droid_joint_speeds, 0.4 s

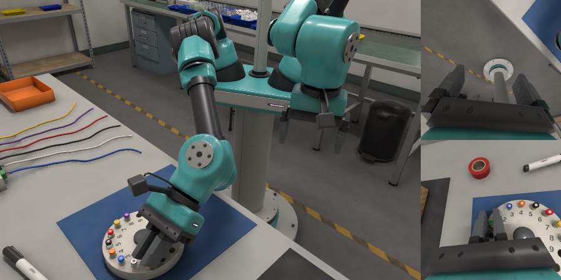R joints -19 84 47 -90 43 -81, 937 39 47, 74 -28 -61, -35 -94 0, 12. L joints -6 37 96 -26 52 23, 654 257 162, 0 0 -100, 0 -100 0, 94. Camera 1232 265 500, -79 -30 -53, -36 93 0

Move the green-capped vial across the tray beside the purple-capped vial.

[-0.01, -0.02, 0.01, 0.01, 0.01, -0.02, 0.92, 0.00, 0.00, 0.00, 0.00, 0.00, 0.00, 0.00]
